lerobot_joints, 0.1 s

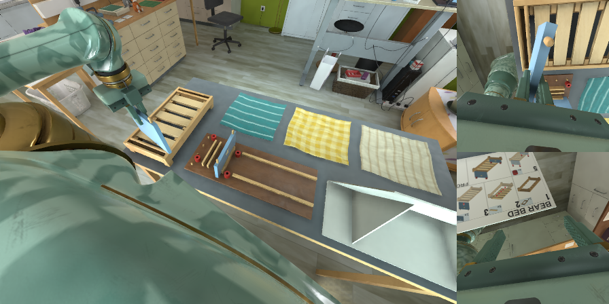R joints 141 38 -141 70 -111 130 -51, 478 -427 386, -20 -28 -94, 32 -93 20, 110. L joints 103 114 -95 135 131 -118 148, 220 459 201, 0 -1 -100, 100 -4 0, 12. Torso joints 420. Base. Head 37 56. Camera 97 43 544, 44 34 -83, 60 -80 0
{"right_j1.pos": 140.8, "right_j2.pos": 38.3, "right_j3.pos": -140.9, "right_j4.pos": 70.1, "right_j5.pos": -111.3, "right_j6.pos": 130.0, "right_j7.pos": -50.8, "right_grip.pos": 100, "left_j1.pos": 103.3, "left_j2.pos": 114.5, "left_j3.pos": -94.6, "left_j4.pos": 135.3, "left_j5.pos": 130.5, "left_j6.pos": -117.6, "left_j7.pos": 148.2, "left_grip.pos": 11, "t1.pos": 419.7, "forward.pos": 0.0, "left.pos": 0.0, "turn_left.pos": 0.0, "pan.pos": 37.2, "tilt.pos": 56.2}

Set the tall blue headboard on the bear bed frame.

{"right_j1.pos": 140.7, "right_j2.pos": 38.4, "right_j3.pos": -140.8, "right_j4.pos": 70.1, "right_j5.pos": -111.3, "right_j6.pos": 129.9, "right_j7.pos": -50.8, "right_grip.pos": 100, "left_j1.pos": 102.9, "left_j2.pos": 118.6, "left_j3.pos": -93.8, "left_j4.pos": 134.3, "left_j5.pos": 130.4, "left_j6.pos": -118.1, "left_j7.pos": 151.8, "left_grip.pos": 0, "t1.pos": 419.9, "forward.pos": 0.1, "left.pos": 0.2, "turn_left.pos": 0.0, "pan.pos": 37.2, "tilt.pos": 56.2}
